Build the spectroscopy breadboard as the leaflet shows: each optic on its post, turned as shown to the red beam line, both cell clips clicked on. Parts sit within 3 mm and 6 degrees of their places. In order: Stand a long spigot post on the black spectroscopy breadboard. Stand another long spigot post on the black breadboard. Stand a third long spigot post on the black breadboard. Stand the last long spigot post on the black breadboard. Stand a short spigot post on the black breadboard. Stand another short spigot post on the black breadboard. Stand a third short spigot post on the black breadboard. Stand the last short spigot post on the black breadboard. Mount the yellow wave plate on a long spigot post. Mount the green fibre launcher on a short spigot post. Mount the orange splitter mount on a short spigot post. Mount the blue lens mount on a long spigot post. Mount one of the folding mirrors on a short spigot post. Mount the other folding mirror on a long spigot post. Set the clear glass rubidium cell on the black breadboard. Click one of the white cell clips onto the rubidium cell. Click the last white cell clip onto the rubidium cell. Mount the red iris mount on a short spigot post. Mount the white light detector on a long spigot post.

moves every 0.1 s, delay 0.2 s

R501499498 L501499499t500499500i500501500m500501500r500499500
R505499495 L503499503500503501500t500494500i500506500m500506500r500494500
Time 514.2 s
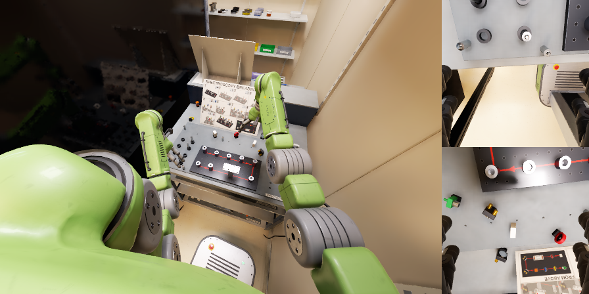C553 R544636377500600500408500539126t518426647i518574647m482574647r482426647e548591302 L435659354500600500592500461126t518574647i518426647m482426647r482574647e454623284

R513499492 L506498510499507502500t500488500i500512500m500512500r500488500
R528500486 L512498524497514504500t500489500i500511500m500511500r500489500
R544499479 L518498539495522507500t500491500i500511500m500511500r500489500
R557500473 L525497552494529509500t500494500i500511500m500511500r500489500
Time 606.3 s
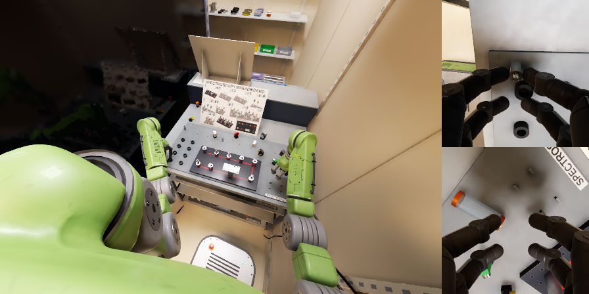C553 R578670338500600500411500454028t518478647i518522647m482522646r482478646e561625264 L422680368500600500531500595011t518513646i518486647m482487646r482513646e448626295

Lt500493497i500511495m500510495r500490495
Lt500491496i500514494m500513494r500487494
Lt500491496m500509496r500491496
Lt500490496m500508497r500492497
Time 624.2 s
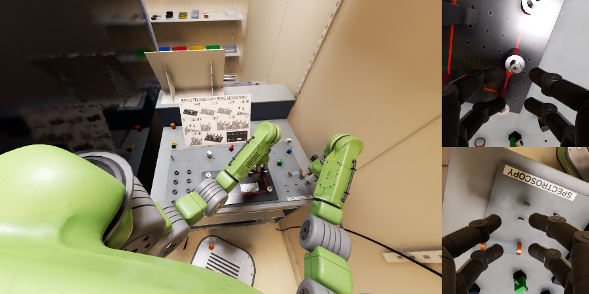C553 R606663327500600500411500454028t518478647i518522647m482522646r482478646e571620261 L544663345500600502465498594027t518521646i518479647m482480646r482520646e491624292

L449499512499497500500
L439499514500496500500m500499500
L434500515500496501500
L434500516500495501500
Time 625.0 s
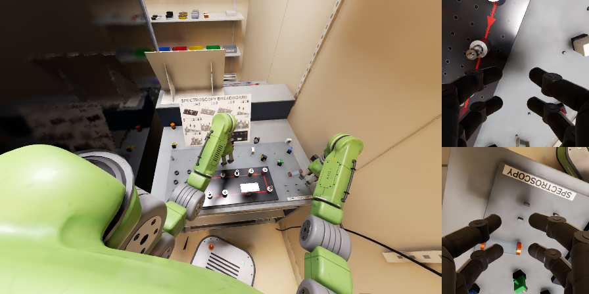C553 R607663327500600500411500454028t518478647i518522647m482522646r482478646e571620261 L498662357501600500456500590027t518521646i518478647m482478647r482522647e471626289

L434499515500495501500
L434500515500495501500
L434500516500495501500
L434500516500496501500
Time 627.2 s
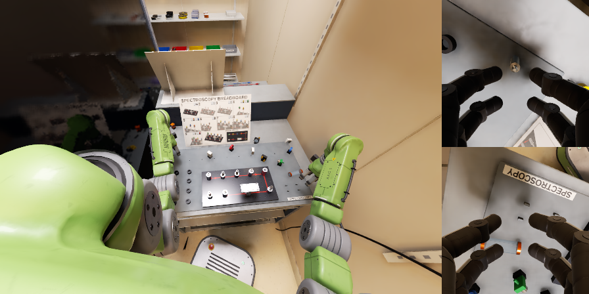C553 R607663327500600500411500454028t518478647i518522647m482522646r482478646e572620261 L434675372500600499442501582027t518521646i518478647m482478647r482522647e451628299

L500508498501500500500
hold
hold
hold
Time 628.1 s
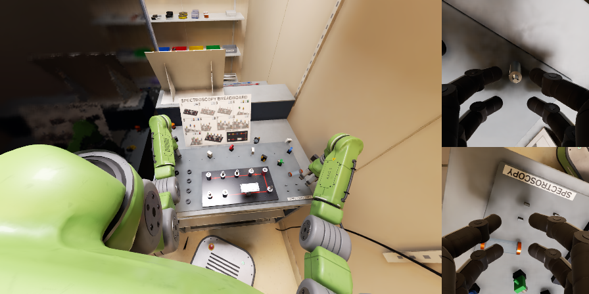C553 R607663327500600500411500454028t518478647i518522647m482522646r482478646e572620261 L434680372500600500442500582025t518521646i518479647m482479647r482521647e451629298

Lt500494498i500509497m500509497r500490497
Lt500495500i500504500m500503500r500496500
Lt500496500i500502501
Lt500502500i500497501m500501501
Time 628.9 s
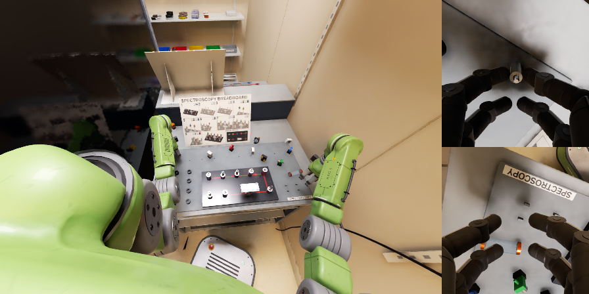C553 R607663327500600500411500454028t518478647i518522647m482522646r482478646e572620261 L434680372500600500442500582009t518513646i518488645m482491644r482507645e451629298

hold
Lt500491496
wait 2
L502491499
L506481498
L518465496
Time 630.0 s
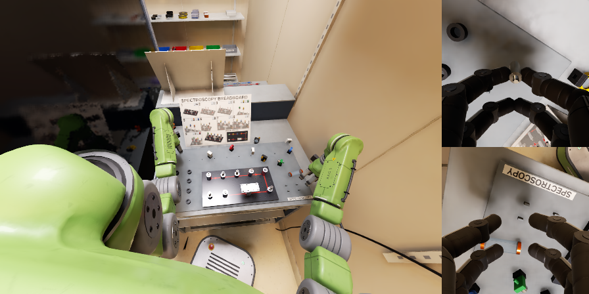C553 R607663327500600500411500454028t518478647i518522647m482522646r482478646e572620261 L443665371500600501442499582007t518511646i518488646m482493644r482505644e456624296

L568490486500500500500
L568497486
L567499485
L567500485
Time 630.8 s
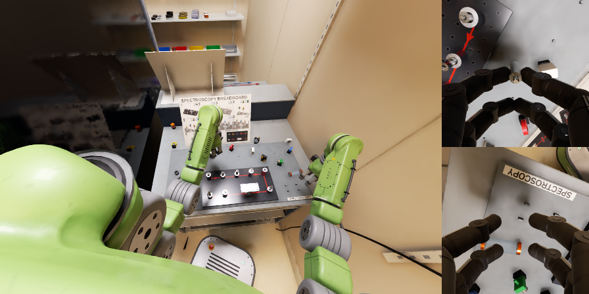C553 R607663327500600500411500454028t518478647i518522647m482522646r482478646e571620261 L498657360499600501442498582007t518511646i518488646m482493644r482505644e473623292

L567499486
L567499486501500499500
L567499485
L566498485
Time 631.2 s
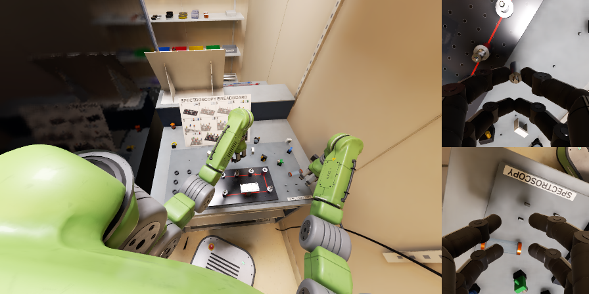C553 R607663327500600500411500454028t518478647i518522647m482522646r482478646e571620261 L526657354499600501442498582007t518511646i518488646m482493644r482505644e486623296

L563499486
L554504488
L542510491501500499500
L524515494
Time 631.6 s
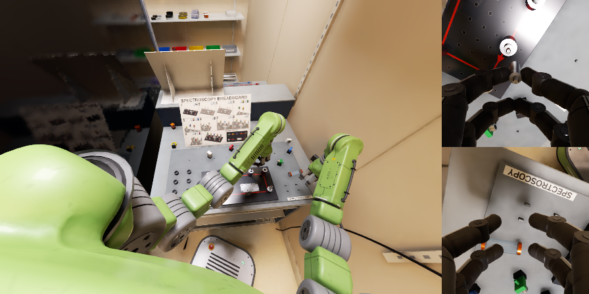C553 R606663327500600500411500454028t518478647i518522647m482522646r482478646e571620261 L553658349498600502442498582007t518511646i518488646m482493644r482505644e501621299

L510515497
L501510499
L499503499
hold
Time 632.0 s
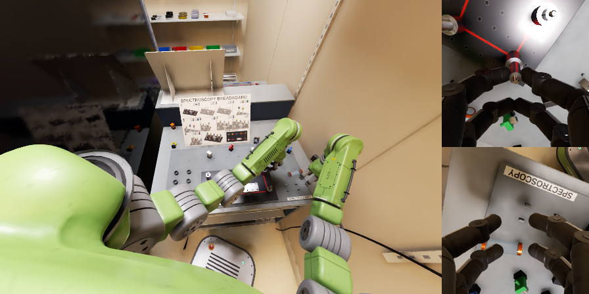C553 R606663327500600500411500454028t518478647i518522647m482522646r482478646e571620261 L562664347498600502442497582007t518511646i518488646m482493644r482505644e505622298

hold
hold
L500500500
L501501501
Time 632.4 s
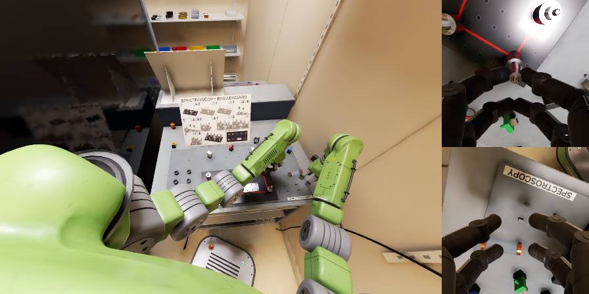C553 R606663327500600500411500454028t518478647i518522647m482522646r482478646e571620261 L562664347499600502442498582007t518511646i518488646m482493644r482505644e505622298

L501501502
L500501501
L499502500
L499503499
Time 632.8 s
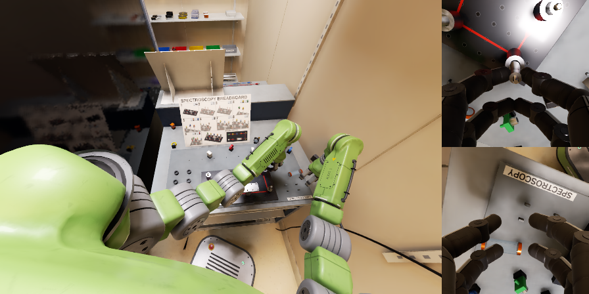C553 R606663327500600500411500454028t518478647i518522647m482522646r482478646e571620261 L563665347499600502442498582007t518511646i518488646m482493644r482505644e505622299

L499504499
L499504499
L499504499
L499504499
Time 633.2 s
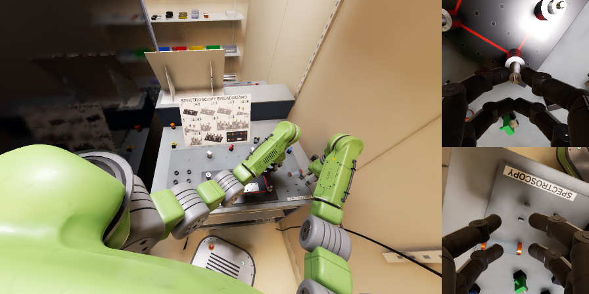C553 R606663327500600500411500454028t518478647i518522647m482522646r482478646e571620261 L563667347499600502442498582007t518511646i518488646m482493644r482505644e505622299

L498504499
L498503500
L499503500
L499503499
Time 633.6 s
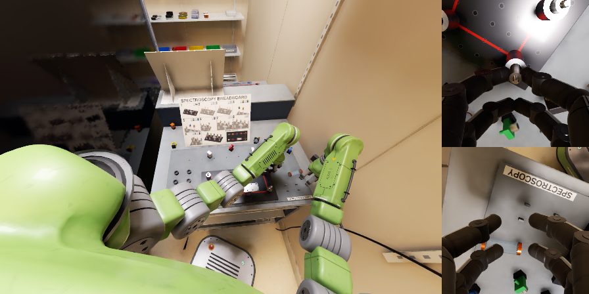C553 R606663327500600500411500454028t518478647i518522647m482522646r482478646e571620261 L563669347499600502442498582007t518511646i518488646m482493644r482505644e505623298

hold
L498501499
hold
hold
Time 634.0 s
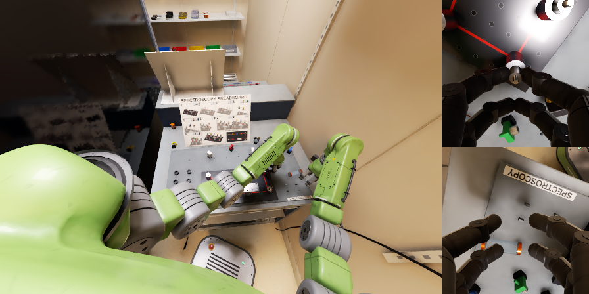C553 R606663327500600500411500454028t518478647i518522647m482522646r482478646e571620261 L563670347499600502442498582007t518511646i518488646m482493644r482505644e505624298

hold
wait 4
Lt500495498i500507498m500504498r500496498
Lt500501500i500501500m500501500r500499500
Li500499500m500499500r500501500
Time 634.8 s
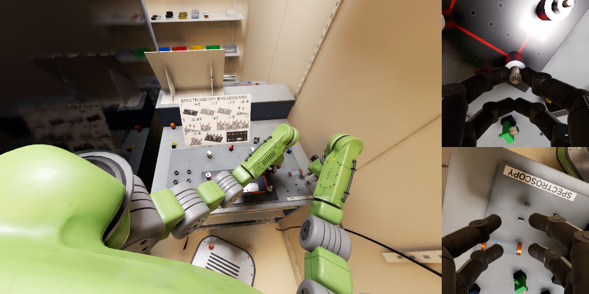C553 R606663327500600500411500454028t518478647i518522647m482522646r482478646e571620261 L563670347499600502442498582007t518511646i518488646m482493644r482505644e505624298

Lt500501500i500499500m500498500r500502500
Lt500502500i500498500m500498500r500502500
Lt500503500i500497500m500497500r500503500
Lt500508500i500491500m500490501r500512501
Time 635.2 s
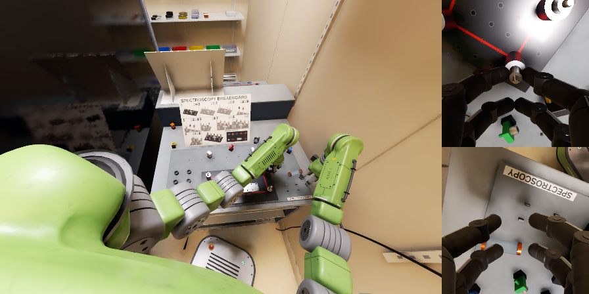C553 R606663327500600500411500454028t518478647i518522647m482522646r482478646e571620261 L563670347499600502442498582011t518513646i518486646m482491644r482507644e505624298

Lt500508500i500492500m500488502r500513502
Lm500490502r500512502
Lm500494501
Lt500501500
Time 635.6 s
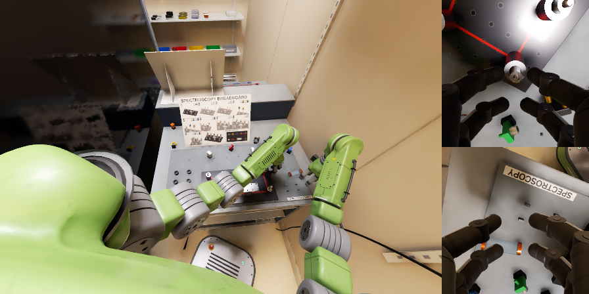C553 R606663327500600500411500454028t518478647i518522647m482522646r482478646e571620261 L563670347499600502442498582027t518521646i518478646m482482645r482518646e505624298

Lm500498500r500502500
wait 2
L498495500
L498487500
L498482500500501500500
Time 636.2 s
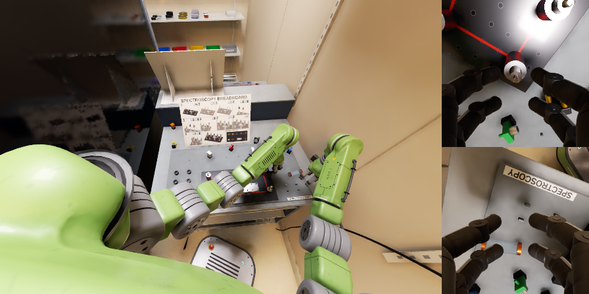C553 R606663327500600500411500454028t518478647i518522647m482522646r482478646e571620261 L563670347499600502442498582030t518523646i518477646m482477646r482523646e505623298

L497480500
L489484502499504500500
L477492507499509500500
L462498512498515500500
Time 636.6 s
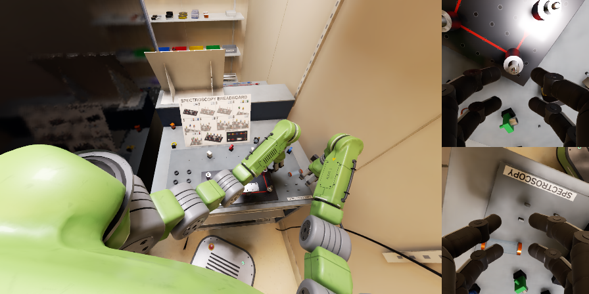C553 R606663327500600500411500454028t518478647i518522647m482522646r482478646e571620261 L562663348499600502443498582030t518523646i518477646m482477646r482523646e504622299

L448500517497521500500
L440500520497524500500
L437500521498525499500
L436499520498526499500
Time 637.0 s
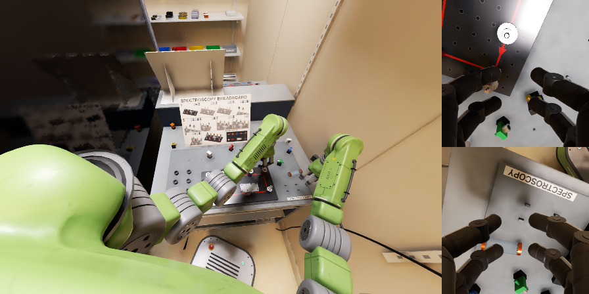C553 R606663327500600500411500454028t518478647i518522647m482522646r482478646e571620261 L545662354500600500465500594030t518523646i518477646m482477646r482523646e493624300

L436499520497526499500
L436499521497526499500
L436500521498526499500
L435500520498526499500
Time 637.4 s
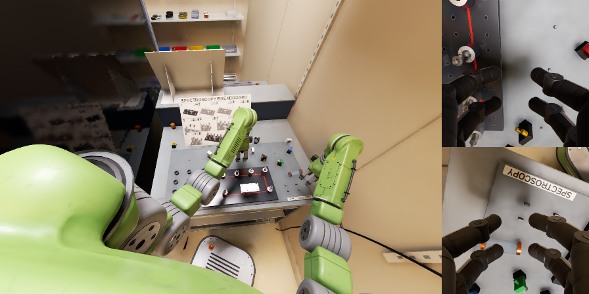C553 R607663327500600500411500454028t518478647i518522647m482522646r482478646e571620261 L520662362502600496501504600030t518523646i518477646m482477646r482523646e481623301

L435499520498526499500
L435498521499525498500
L434499521499525498500
L434499521498526497500
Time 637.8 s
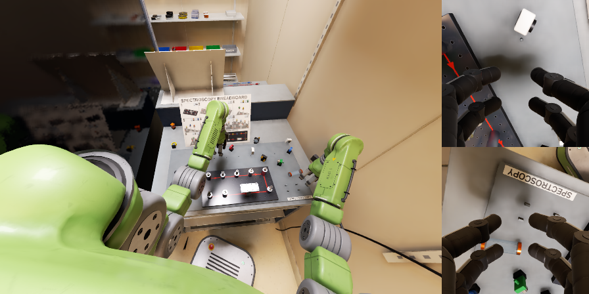C553 R607663327500600500411500454028t518478647i518522647m482522646r482478646e571620261 L493662371503600492538507592030t518523646i518477646m482477646r482523646e470618305

L434498521499526497500
L434498521499526497500
L434499521499526497500
L434499522499525497500
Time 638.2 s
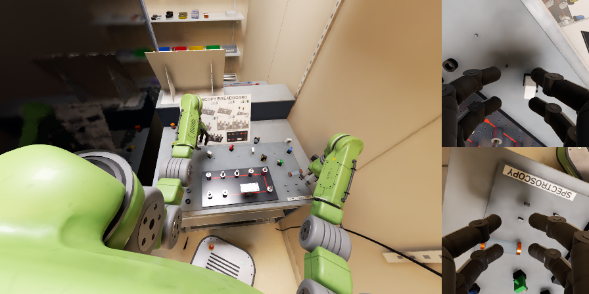C553 R607663327500600500411500454028t518478647i518522647m482522646r482478646e571620261 L465662380504599488569506572030t518523646i518477646m482477646r482523646e460611313

Re501501502 L434500522500525496500e470468530
L441507520500523497500
L452520516501518497500
Re501499502 L468526511501512498500e483503518
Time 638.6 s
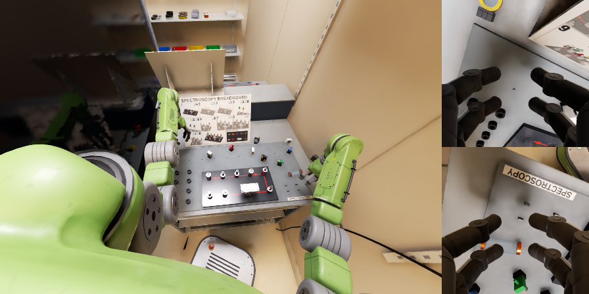C553 R607663327500600500411500455028t518478647i518522647m482522646r482478646e572621261 L438663390505598484590502543030t518523646i518477646m482477646r482523646e447599325

L484523506501507500500
L495516501
L501508499
L503506496
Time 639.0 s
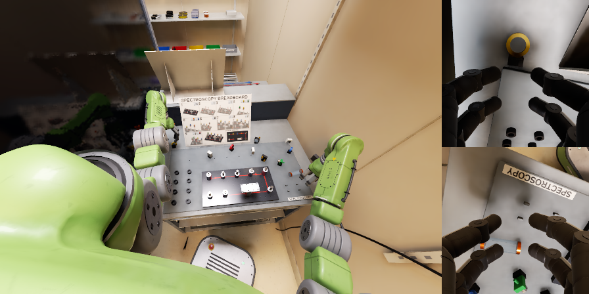C553 R607662327500600500411500454028t518478647i518522647m482522646r482478646e572620261 L426672394505598482596500528030t518523646i518477646m482477646r482523646e443599331

L504507496501500500500
L503508496
L502507496
hold
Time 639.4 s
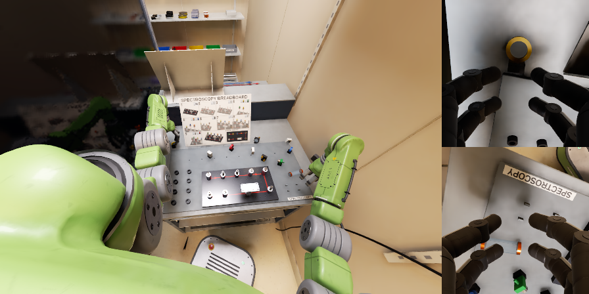C553 R607662327500600500411500454028t518478647i518522647m482522646r482478646e571620261 L427675393505598483596500528030t518523646i518477646m482477646r482523646e443602330

L501500498
hold
hold
hold
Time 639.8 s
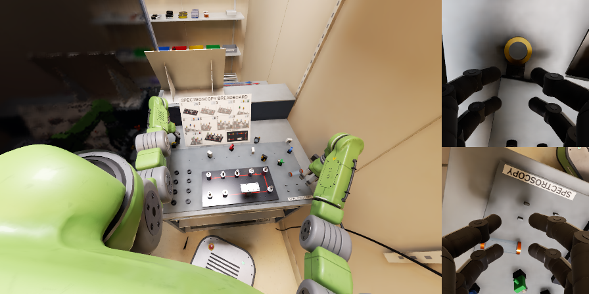C553 R607662327500600500411500454028t518478647i518522647m482522646r482478646e572620261 L427677393505598483596500528030t518523646i518477646m482477646r482523646e443602329

L501499498
L502499498
hold
L502498498
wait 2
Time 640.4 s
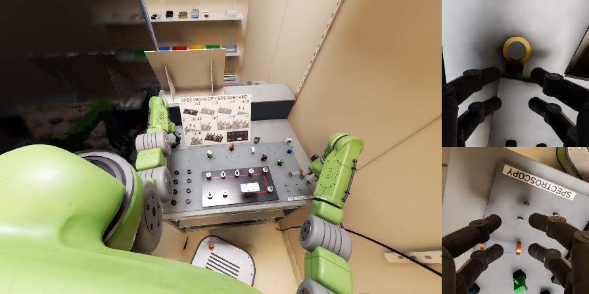C553 R607662327500600500411500454028t518478647i518522647m482522646r482478646e572620261 L428677393505598483596500528030t518523646i518477646m482477646r482523646e443603329

L500499494502504500500
L499500491504507499500
L499503490505508499500
L500506492505507499500
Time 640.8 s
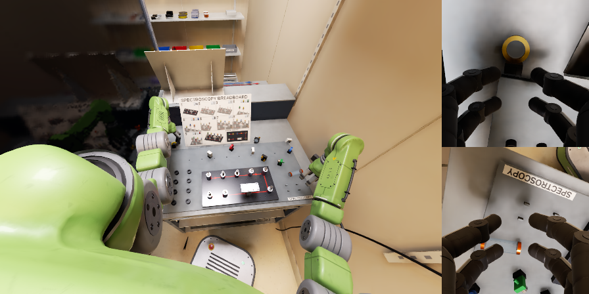C553 R607662327500600500411500454028t518478647i518522647m482522646r482478646e572620261 L428677392505599485597499524030t518523646i518477646m482477646r482523646e444605325

L501513494503505500500
L500517497
L500515499
L501510499
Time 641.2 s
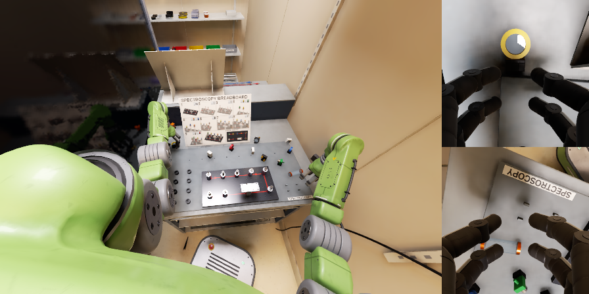C553 R607662327500600500411500454028t518478647i518522647m482522646r482478646e572620261 L427681390504599490599497516030t518523646i518477646m482477646r482523646e444610322

hold
hold
hold
Lt500495500i500505500m500504500r500495500
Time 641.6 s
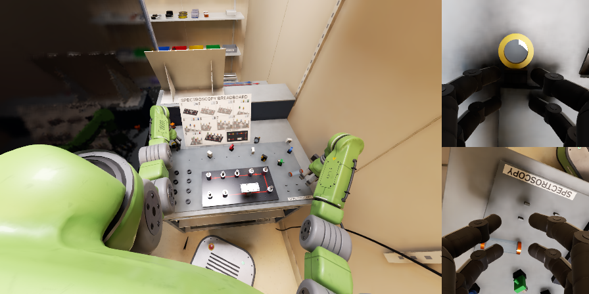C553 R607662327500600500411500454028t518478647i518522647m482522646r482478646e572620261 L427685389504599489599497516030t518523646i518477646m482477646r482523646e444611322

L500499499t500489500i500510500m500510500r500489500
Lt500489500i500511500m500511500r500489500
Lt500498499i500504499m500503499r500496499
Lt500494496i500512495m500507496r500493496
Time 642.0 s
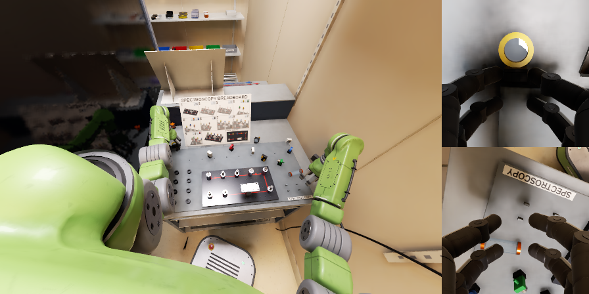C553 R607662327500600500411500454028t518478647i518522647m482522646r482478646e572620261 L427685390504599490599497516020t518517647i518481647m482483646r482517647e444611322

Lt500489494i500519491m500512494r500487493
Lt500487495m500512495
Lt500485495i500520492m500510496r500490496
hold
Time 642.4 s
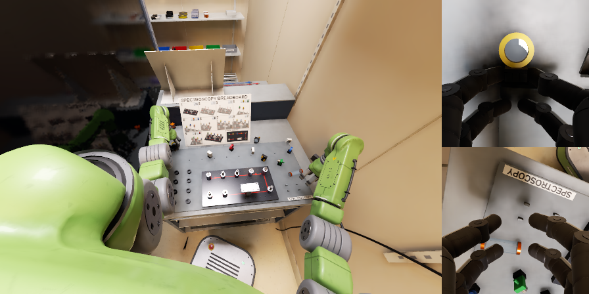C553 R607662327500600500411500454028t518478647i518522647m482522646r482478646e572620261 L427685390504599490599497516018t518517646i518483646m482493642r482506642e444611322

hold
hold
hold
Rt500503500i500497499m500498500r500502500 L502496499
Rt500503499i500495498m500496499r500504499 L504491499
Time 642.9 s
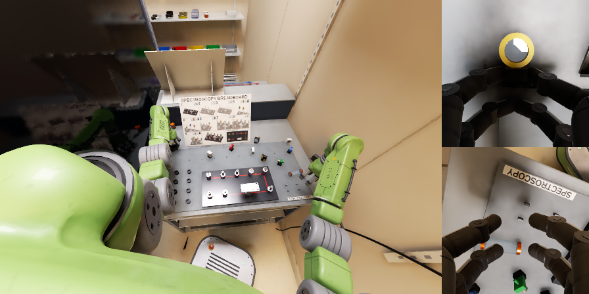C553 R607662327500600500411500454028t518478647i518522647m482522646r482478646e572620261 L427685390504599490599497516018t518517647i518483646m482494642r482505642e444611322

Rt500506498i500489497m500491497r500509497 L507483499
Rt500501500i500499500m500499500r500501500 L510476499t500486495i500519493m500509497r500491497
Rt500503499i500496499m500496499r500504499 L511473499t500493498i500510497m500508498r500492498
Rt500498501i500504502m500503502r500497502 L511473500t500494498i500509497m500510497r500491497
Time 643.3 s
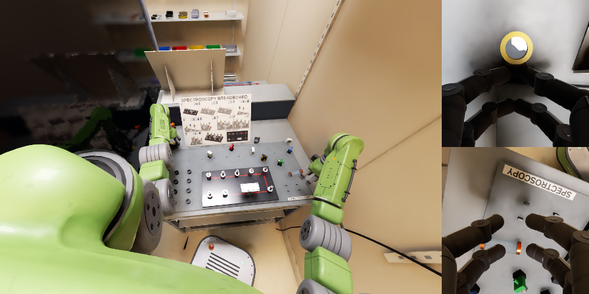C553 R607662327500600500411500454016t518483645i518515645m482516645r482484645e572620261 L429680390504599490599497516000t518507643i518495642m482494642r482505642e446610321

L500500499500500500500t500504503i500493504m500495504r500506504
L496510498t500501501i500498502m500499501r500501501
Ri500502500 Lt500495498i500507498m500507497r500492497
Lt500488494i500516492m500516492r500484492
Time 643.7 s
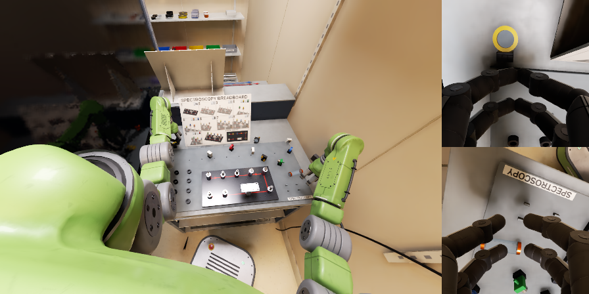C553 R607662327500600500411500454020t518482646i518518647m482518646r482482646e571620261 L431676390504599490599498516000t518509646i518493645m482492645r482507645e446609321

Lt500490495
Lt500505502i500493502m500494502r500507502
L499498499t500511502i500487502m500488502r500512502
L498498501t500516502i500482502m500483502r500517502
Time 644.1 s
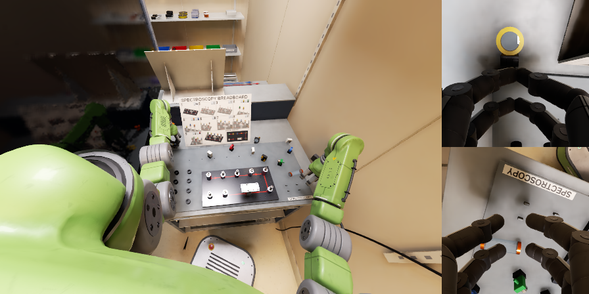C553 R607662327500600500411500454022t518481646i518519646m482519647r482481647e572620261 L431676390504599490599497516000t518507644i518495644m482494644r482505644e446609321

L496497503r500514501
L493496504
L493495504
L495496502
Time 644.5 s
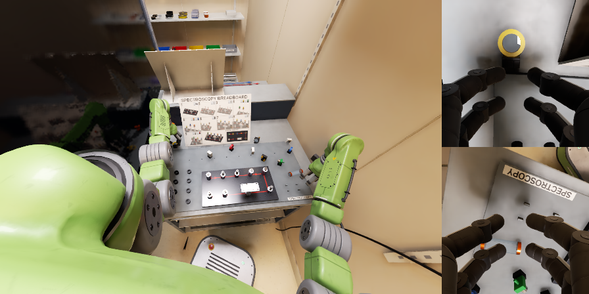C553 R607662327500600500411500454022t518481646i518519646m482519647r482481647e572620261 L429676391504599490599497516028t518522647i518479646m482478646r482521646e445607323

L500495498497501501500
L504492493492502501500
L504494494492502501500
L502499497
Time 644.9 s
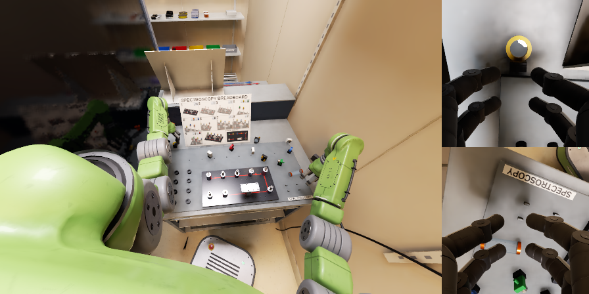C553 R607662327500600500411500454022t518481646i518519646m482519647r482481647e572620261 L428674392503599487599499515030t518523647i518477646m482477646r482524646e445604326

L501505500
L501508502
L500507502
L500505501
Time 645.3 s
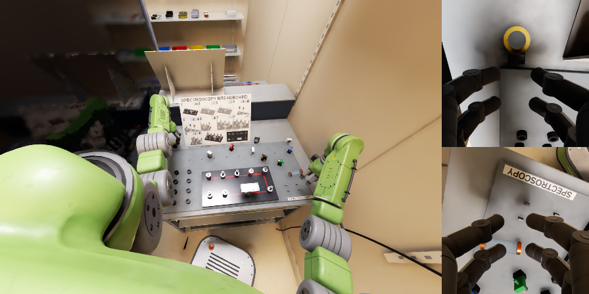C553 R607662327500600500411500454022t518481646i518519646m482519647r482481647e571620261 L428675391503598481599500514030t518523647i518477646m482477646r482524646e444602329

hold
hold
hold
L501503496
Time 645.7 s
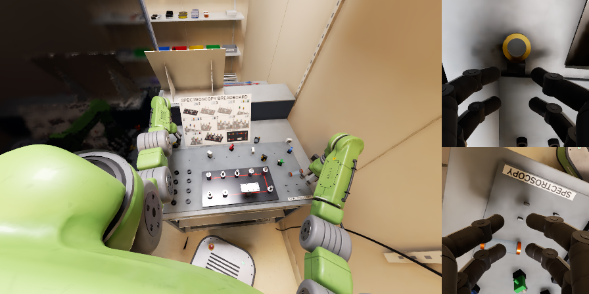C553 R607662327500600500411500454022t518481646i518519646m482519647r482481647e572620261 L429677392503598481599500514030t518523647i518477646m482477646r482524646e444602329

L501507494500500500500
L501514494
L501518497
L501516498
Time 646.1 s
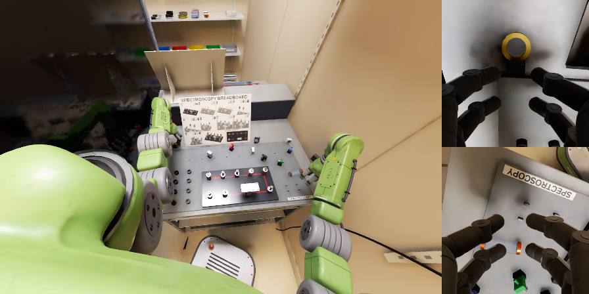C553 R607662327500600500411500454022t518481646i518519646m482519647r482481647e572620261 L429679391503598481599500514030t518523647i518477646m482477646r482524646e444604329

L501509499
L500504498
hold
hold
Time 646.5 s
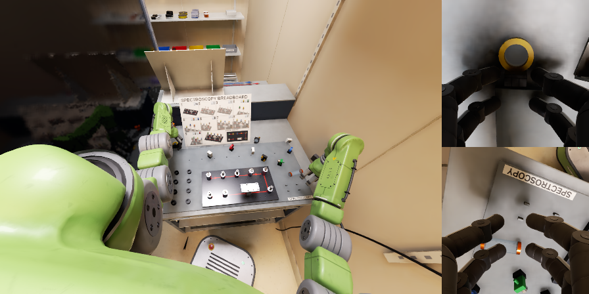C553 R607662327500600500411500454022t518481646i518519646m482519647r482481647e572620261 L429685391503598480599500514030t518523647i518477646m482477646r482524646e444605329

hold
Lt500497500i500502501m500502501r500498501
Lt500491500i500508501m500507501r500492501
Lt500489500i500512500m500511500r500488500
